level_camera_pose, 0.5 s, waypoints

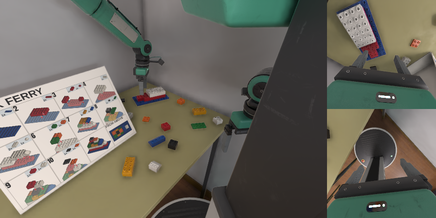R 250 383 361, 0 100 0, 99 0 12, 110. L -104 403 777, -3 100 -8, -8 -8 -99, 79. Base. Camera 491, 0 56 83, 100 -1 0
R562596340500600500599500512110 L474601444497600492492492401079 B500500500

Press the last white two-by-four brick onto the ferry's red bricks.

L468602435495599484439484423079
